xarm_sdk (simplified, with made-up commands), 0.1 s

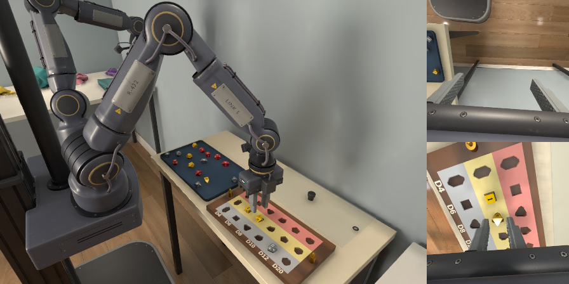R 422 -393 844, 0 0 -100, 99 -11 0, 28. L 371 329 1039, 0 0 -100, 0 100 0, 110. Base. Camera 32 -793 1363, 46 74 -49, 84 -53 -2
right.set_servo_cartesian([421.9, -393.1, 844.2, 179.7, 0.3, 83.6])
right.set_gripper_position(213)
left.set_servo_cartesian([371.0, 329.1, 1038.7, 179.9, -0.1, -180.0])
left.set_gripper_position(850)
base.move(0.0, 0.0, 0.0)

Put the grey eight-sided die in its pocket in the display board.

right.set_servo_cartesian([429.6, -364.8, 849.1, 179.9, 0.2, 91.0])
left.set_servo_cartesian([371.0, 329.2, 1038.7, 179.9, -0.1, -180.0])
base.move(0.0, 0.1, 0.0)
